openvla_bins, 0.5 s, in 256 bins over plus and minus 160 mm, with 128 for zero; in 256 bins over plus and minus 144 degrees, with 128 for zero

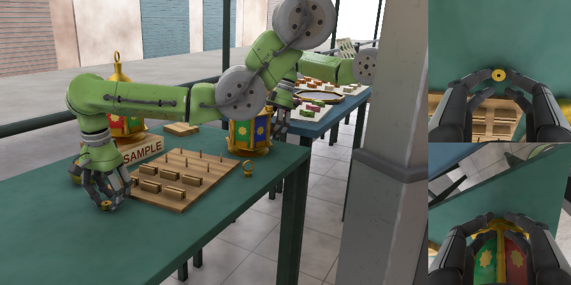R 190 -36 1210, -31 94 13, 55 29 -78, 16, tips 19 -16 146, 18 16 147, -18 16 147, -18 -16 147. L -242 131 825, 5 89 44, -91 -14 38, 20, tips 19 16 147, 18 -20 146, -18 -17 146, -18 17 146. Base. Camera 422, 0 -94 -34

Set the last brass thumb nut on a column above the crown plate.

128 128 128 128 128 128 33 128 128 128 128 128 128 128 128 128 128 128 128 128 128 128 128 128 128 44 128 129 128 128 126 128 128 133 128 128 123 128 128 128 128
